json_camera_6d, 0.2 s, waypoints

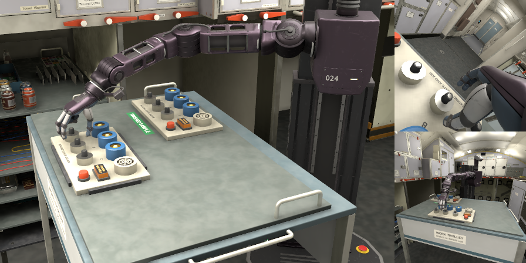R -337 6 1365, -14 93 33, -84 7 -54, 58, tips 12 5 104, 20 75 105, 5 75 105, -8 33 56, -18 33 50. Base. Camera 1438, 0 -91 -41
{"arm": {"position": [-0.337, 0.006, 1.365], "rotation": [0.532, 0.352, -0.770, -0.836, 0.073, -0.544], "gripper": 0.058, "thumb": [0.012, 0.005, 0.104], "index": [0.020, 0.075, 0.105], "middle": [0.005, 0.075, 0.105], "ring": [-0.008, 0.033, 0.056], "little": [-0.018, 0.033, 0.050]}, "base": [0.000, 0.000, 0.000]}

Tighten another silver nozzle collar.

{"arm": {"position": [-0.334, 0.016, 1.356], "rotation": [0.675, 0.301, -0.674, -0.728, 0.126, -0.673], "gripper": 0.058, "thumb": [0.012, 0.004, 0.105], "index": [0.020, 0.076, 0.105], "middle": [0.005, 0.075, 0.105], "ring": [-0.008, 0.034, 0.055], "little": [-0.018, 0.033, 0.048]}, "base": [0.000, 0.000, 0.001]}
